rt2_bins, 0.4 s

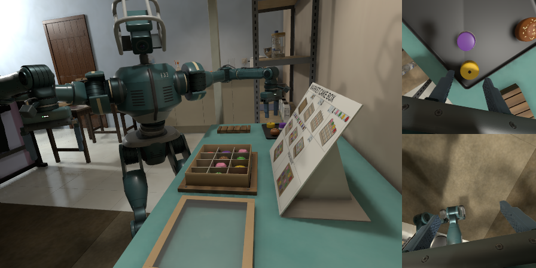R 397 -338 163, 0 0 -100, -1 -100 0, 110. L 142 591 75, 0 1 -100, 17 -98 -1, 54. Base. Camera 1153 -169 373, -90 32 -29, 36 93 -9

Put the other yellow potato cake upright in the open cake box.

0 128 128 128 128 128 128 0 128 126 101 128 128 128 137 128 128 128
